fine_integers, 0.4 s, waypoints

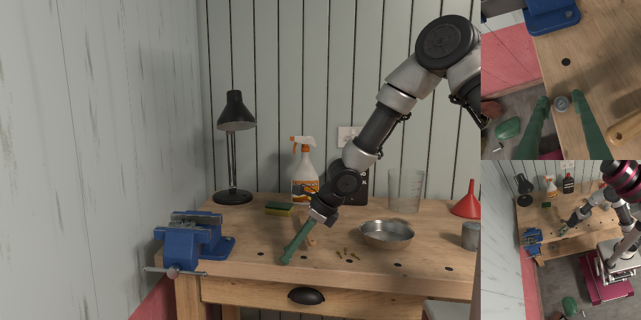R 332 470 907, 9 52 -85, 99 -12 3, 37. Camera -536 391 1356, 95 22 -22, 22 -98 -3
33155,46958,90706,-20354,-18231,-6113,3681

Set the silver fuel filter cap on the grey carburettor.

32927,46957,90605,-20348,-18238,-6115,3680
